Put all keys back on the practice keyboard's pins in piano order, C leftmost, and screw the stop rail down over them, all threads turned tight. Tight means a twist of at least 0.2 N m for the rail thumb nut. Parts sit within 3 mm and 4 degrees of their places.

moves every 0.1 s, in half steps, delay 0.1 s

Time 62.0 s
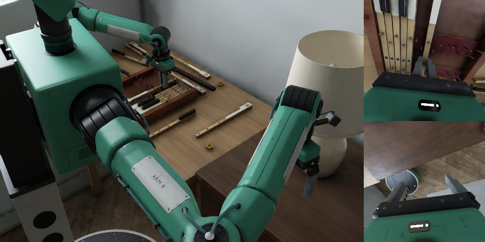C538 R554701439499600500548500412110e504665363 L468759638499600501437498578012e380683654

hold
hold
L499500502498500499510
L499500502498500499507
hold
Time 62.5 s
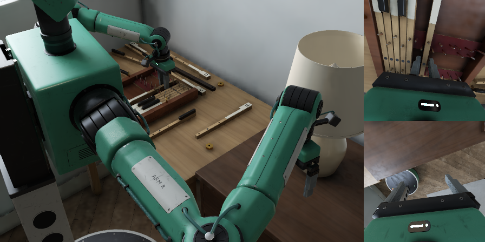C538 R554701439499600500548500412110e504665363 L468760638500600501437499578022e380683654

L498498499
hold
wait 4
L497488500
L497472500500502500500
L489448504500504500500
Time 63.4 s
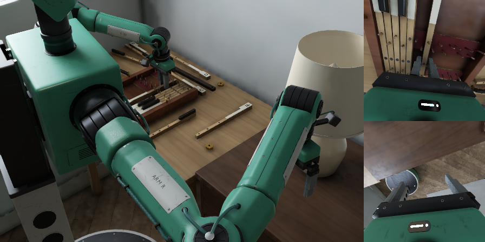C538 R554701439499600500548500412110e504665363 L468758638500600501437499578019e379682654

L472434509500510500500
L437448523500524500500
L404470538500538500500
L380488549500548500500
L371496550500552500500
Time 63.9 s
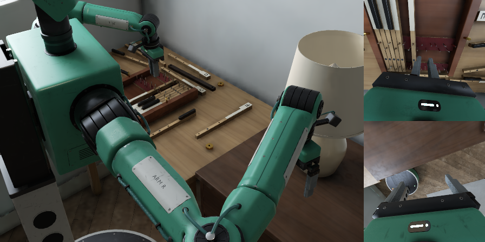C538 R554701439499600500548500412110e504665363 L456747643500600501451499587019e365675653

L370500552500554500500
L370500552500554500500
L369500553500554500500
L369498553500554500500e416448442
L367498552500554500500
